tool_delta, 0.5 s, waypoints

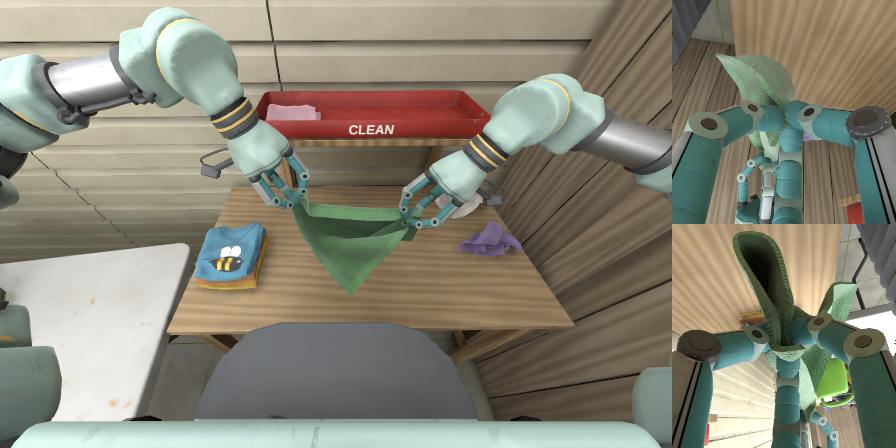R 153 332 319, -50 87 0, -56 -33 -76, 5, tips 0 -10 144, 11 4 144, -6 8 143. L -79 288 320, 38 93 0, -58 24 77, 0, tips 0 8 142, 3 -6 141, -7 2 140. Base. Head 0 48. Camera 640, 0 75 67, 100 0 0

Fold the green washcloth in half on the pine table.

R498494560475473513525t500528480i466483469m529479471 L468480458493508490528t500477484i473519473m529510475 B500500500
